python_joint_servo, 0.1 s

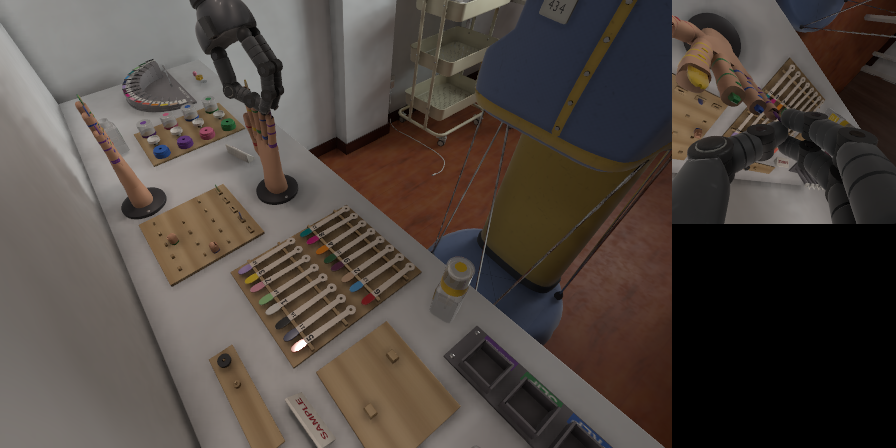R joints 122 59 -117 113 -60 40 17, 664 -252 1038, -14 53 -84, -67 57 47, 0, tips 0 -7 175, 15 6 177, -15 4 177. Torso joints 614. Base. Camera 853 332 1365, -32 -58 -75, -85 53 -5
arm.servo_j([2.134, 1.028, -2.050, 1.966, -1.048, 0.699, 0.298])
arm.gripper.move(0.000)
arm.move_thumb(0.000, -0.007, 0.175)
arm.move_index(0.015, 0.006, 0.177)
arm.move_middle(-0.015, 0.004, 0.177)
torso.move(0.614)
base.move(0.000, 0.000, 0.000)

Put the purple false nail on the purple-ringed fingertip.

arm.servo_j([2.130, 1.028, -2.049, 1.967, -1.044, 0.694, 0.299])
arm.move_thumb(0.000, 0.000, 0.172)
arm.move_index(0.015, -0.003, 0.173)
arm.move_middle(-0.015, -0.001, 0.174)
